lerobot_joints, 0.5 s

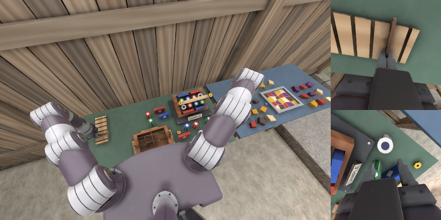R joints 54 56 21 81 0 22 -8, 312 -540 100, 0 0 -100, -72 -69 0, 57. L joints 25 81 -6 87 1 18 -116, 455 375 33, 0 0 -100, -100 0 0, 5. Torso joints 887. Base. Camera 8 -22 908, 50 -16 -85, -31 -95 0
{"right_j1.pos": 54.4, "right_j2.pos": 56.3, "right_j3.pos": 20.5, "right_j4.pos": 80.7, "right_j5.pos": -0.1, "right_j6.pos": 22.2, "right_j7.pos": -7.9, "right_grip.pos": 61, "left_j1.pos": 25.4, "left_j2.pos": 80.9, "left_j3.pos": -6.1, "left_j4.pos": 87.2, "left_j5.pos": 0.6, "left_j6.pos": 18.2, "left_j7.pos": -116.0, "left_grip.pos": 6, "t1.pos": 887.2, "forward.pos": 0.0, "left.pos": 0.0, "turn_left.pos": 0.0}

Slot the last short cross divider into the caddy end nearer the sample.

{"right_j1.pos": 54.6, "right_j2.pos": 62.4, "right_j3.pos": 16.1, "right_j4.pos": 71.7, "right_j5.pos": -0.1, "right_j6.pos": 29.6, "right_j7.pos": -28.0, "right_grip.pos": 61, "left_j1.pos": 24.0, "left_j2.pos": 71.0, "left_j3.pos": -5.3, "left_j4.pos": 95.9, "left_j5.pos": 0.0, "left_j6.pos": 18.6, "left_j7.pos": -111.5, "left_grip.pos": 0, "t1.pos": 887.0, "forward.pos": -0.1, "left.pos": -0.1, "turn_left.pos": 0.0}
